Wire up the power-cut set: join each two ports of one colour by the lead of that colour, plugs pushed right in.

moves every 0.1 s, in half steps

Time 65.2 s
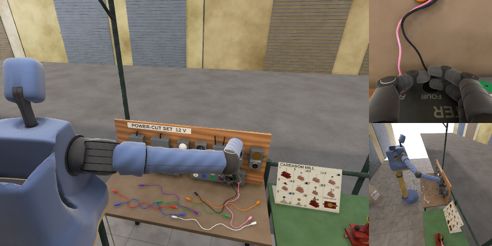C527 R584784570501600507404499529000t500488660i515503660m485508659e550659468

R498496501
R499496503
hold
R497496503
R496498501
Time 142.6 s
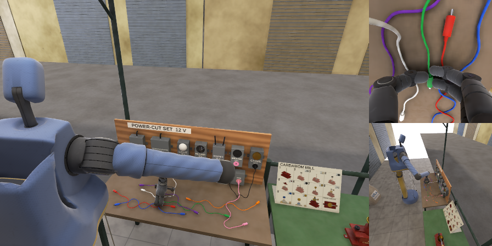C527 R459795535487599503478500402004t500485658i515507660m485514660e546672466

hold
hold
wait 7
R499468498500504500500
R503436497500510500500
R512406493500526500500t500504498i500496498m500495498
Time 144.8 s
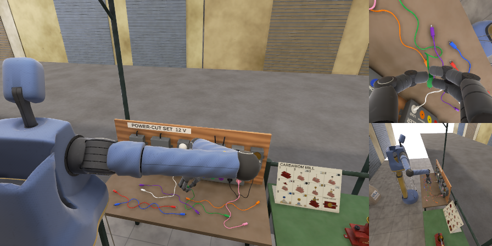C527 R511760533492599511415499447002t500485658i515506660m485514661e560637433

R612522533502546499500
R602536545502550499500t500507496m500493496
R593546555499554498500t500508496i500494496m500492496e496528534
R584554565499556498500t500509495i500493496m500491495e493540548
R575554569501554497500e490546556
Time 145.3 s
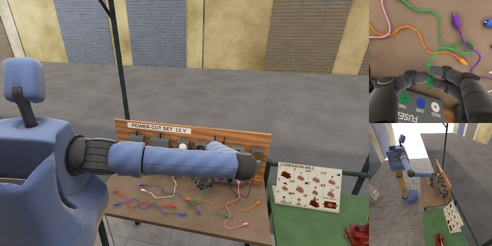C527 R538773547497599513400498493002t500485659i515505660m485514661e559641437

R560548564501546497500
R543534560501536497500
R528524554501526497500
R517518549501520497500
R511514545501516497500
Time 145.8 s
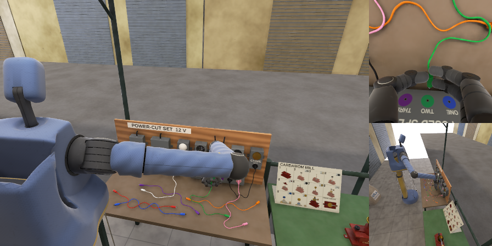C527 R549781562501599513402498521002t500485659i515505660m485514661e556651450

R507510540501512497500
R503504525501506497500t500507497i500495498m500493497
R499500507501502497500
Ri500495497
R497496497
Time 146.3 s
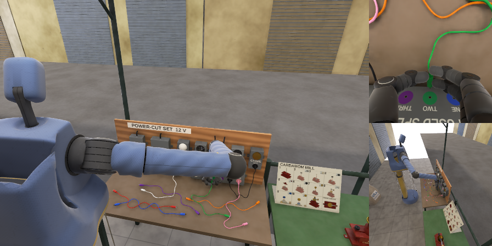C527 R550783567503599514403500526002t500485659i515506661m485514661e554655455

hold
hold
hold
R499496503
R499496507
R499496509
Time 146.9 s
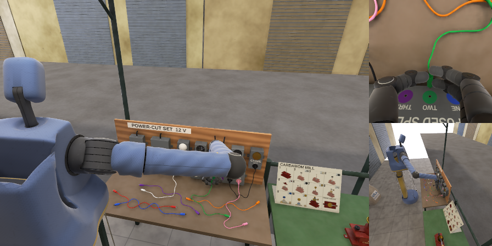C527 R550783567503599514403500525002t500485659i515506661m485514661e554655456

R499496509
R499496509
R499496509
R499496509
R499496509
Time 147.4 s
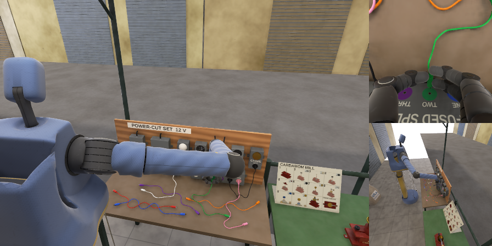C527 R551783571503599514403499525002t500485659i515505661m485514661e553656458

R499496509
R499496509
R500496511
R500496511
R500496511
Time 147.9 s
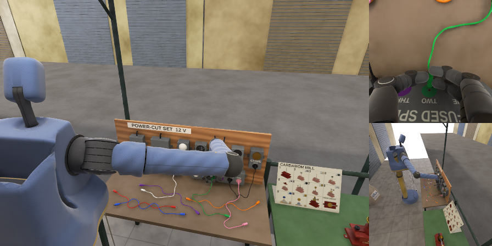C527 R551783574503599514403499525002t500485659i515505660m485514661e552657461

R501496508
R499496509
R499496509
R500496511
R497496497t500508496i500494497m500492496
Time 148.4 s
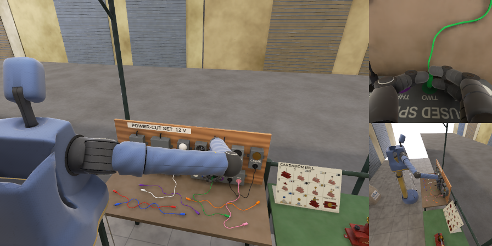C527 R552783576503599514403500525002t500485659i515505660m485514661e551658463

Ri500494496
Rt500508495
Ri500493496
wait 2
Rt500509494m500491495
R497496499t500511494i500491495m500490495
R498496501t500511493m500489494
Rt500512493
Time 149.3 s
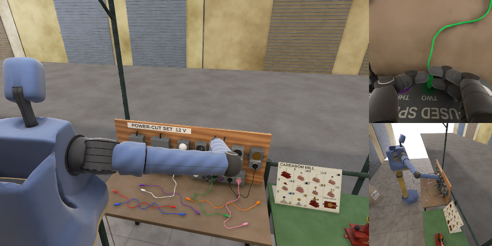C527 R552783576503599514403500525002t500485659i515505661m485514661e552658462

R499498503499502498500i500490494m500488494
R498498505t500514492i500489493m500487493
R499496507t500515490i500488492m500486492
R502496510t500516490m500486492
R503496512
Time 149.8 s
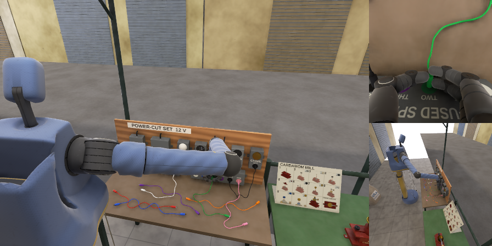C527 R552784576504599513404500526001t500485659i515505660m485513661e551659464

R503496514i500488492
R503496514500500500500
R502496516
R504496520
R497496499
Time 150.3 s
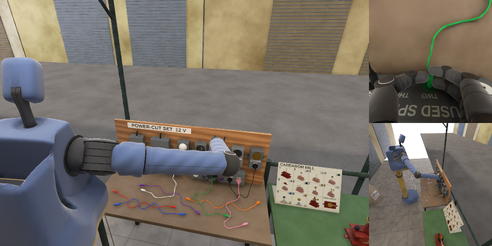C527 R552783577504599513403500526001t500485659i515505660m485514661e550660465

hold
hold
hold
hold
hold
R499494503
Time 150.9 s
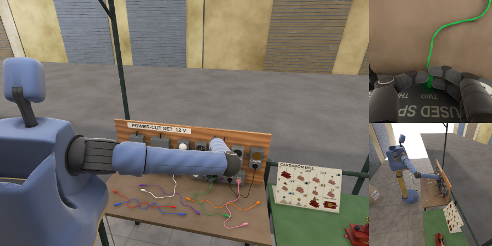C527 R552784577504599513404500526001t500486659i515504660m485514661e551659464

R501492502
Rt500510493i500495495m500490494
Rt500500498i500507498m500500497
Rt500493501i500511499m500506499
Rt500492501i500512500m500507499
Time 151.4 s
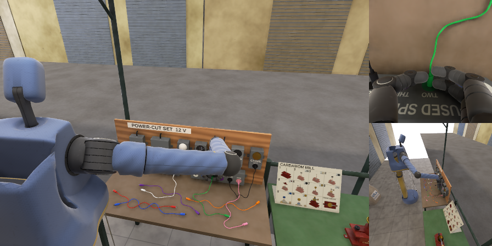C527 R552783577504599513403500526006t500484658i515510659m485515660e551659464

Rt500492501i500512501
Rt500497499i500507501
Rm500501500
hold
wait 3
R497494497
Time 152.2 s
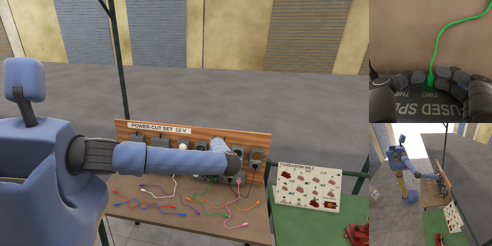C527 R552783578504599513403500526021t500477658i515521660m485521660e551659464

R494478491
R491460482500504500500
R486456469500516500500
R477464459500530500500
R474478452500544500500
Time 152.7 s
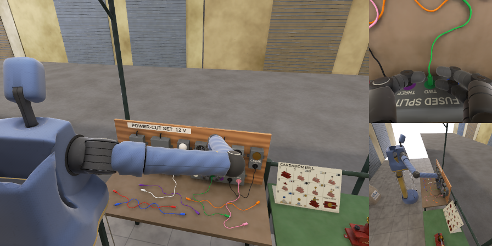C527 R549775570506599513409500541021t500477658i515521660m485521660e554655458

R469488450500552500500
R468492448500554500500
R470494447500554500500
R470494447501556502500
R470496445499556503500t500499500i500501500m500501500
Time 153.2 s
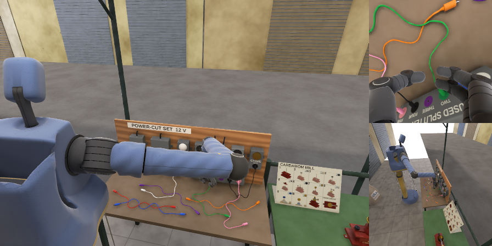C527 R541774556511599509441499581021t500477658i515521660m485521660e556653450

R468498446498556501500
R468500446498556501500i500501500m500502500
R470502447500554500500i500501500m500501500
R472502446500554500500t500499500i500501500m500501500e503494490
R470502447498556501500i500501500m500501500
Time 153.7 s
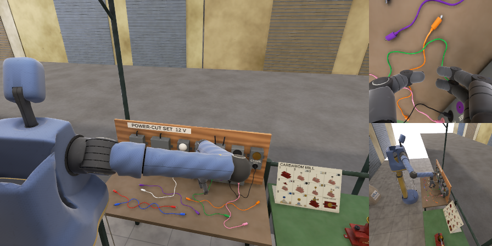C527 R534775542514599502489499599024t500476658i515522660m485522660e556651446

R468500448498556501500t500498500i500502500
R470500447500556500500m500501500
R470500445500556500500m500501500
R470500447498556501500m500501500
R470502447498556501500t500499501i500501500m500502500
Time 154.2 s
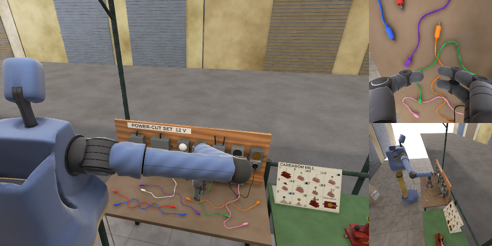C527 R526776528513599495540500591027t500475658i515524660m485524660e557651443

R470502447500556500500m500501500
R472506446500554500500t500499500i500501500m500501500
R471524449500550500500t500499500i500501500m500501500
R476542456500546500500
R484550472498528501500
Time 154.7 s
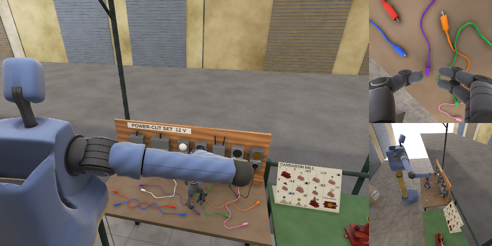C527 R520782516510599490575499566029t500473659i515525660m485525660e557651439

R492546490501510502500
R495528498501502502500
hold
hold
hold
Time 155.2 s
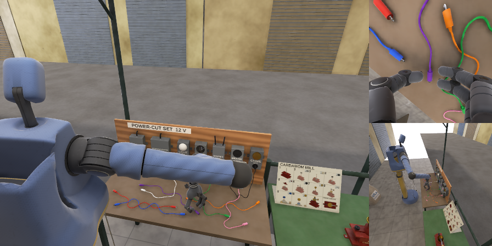C527 R519788515508599489578500562030t500473659i515525660m485526660e557654440

hold
hold
R500506496t500502500i500499500m500499500
R501514493499498498500t500504499i500497499m500497499
R501518493t500501500i500499500m500499500
